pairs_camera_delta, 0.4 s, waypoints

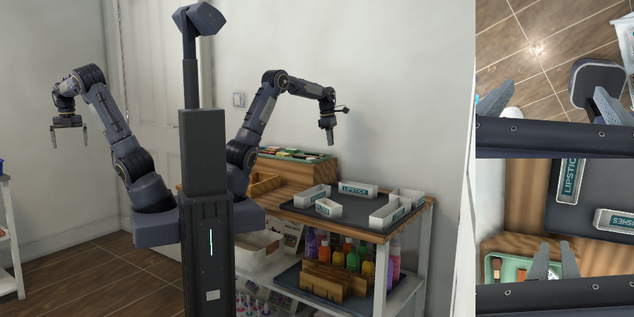R 432 -73 1853, 14 98 17, -46 22 -86, 14. L -705 -59 1681, 3 98 21, 95 -9 31, 110. Base. Camera 552, -2 -98 -21

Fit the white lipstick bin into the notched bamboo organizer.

R: position x=+84 y=+112 z=-67 rotation rx=+3.3 ry=+11.6 rz=+9.2 | L: position x=+0 y=+0 z=+0 rotation rx=+0.1 ry=+0.0 rz=+0.0 | base forward=+0 left=+0 turn_left=+0.0
